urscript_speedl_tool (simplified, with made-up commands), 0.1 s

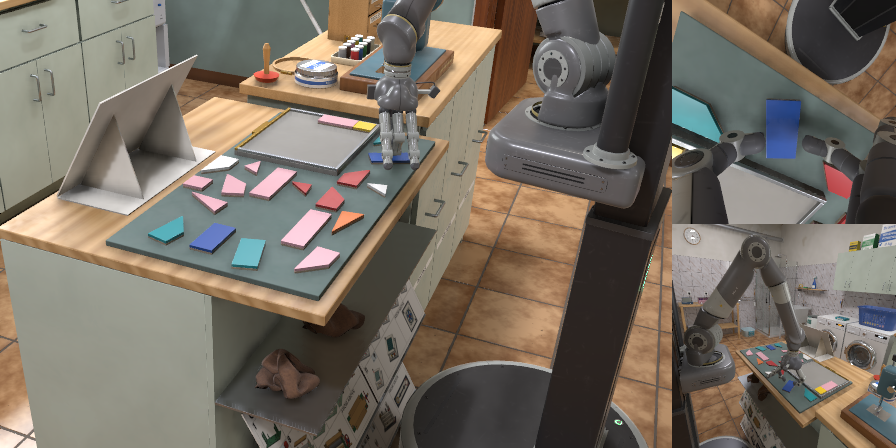R 164 713 1696, 0 100 -4, 12 -4 -99, 44, tips 0 -35 158, 30 122 159, 0 32 160, -30 123 159. Base. Camera 756, 2 48 88, 100 -5 0

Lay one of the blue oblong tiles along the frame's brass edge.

speedl(in_tool([-0.006, -0.008, 0.071, 0.00, 0.00, 0.00]), a=5)
rq_move(182)
set_thumb([0.000, 0.000, 0.000])
set_index([0.000, 0.000, 0.000])
set_middle([0.000, 0.000, 0.000])
set_ring([0.000, 0.000, 0.000])
set_base([0.000, 0.000, 0.00])
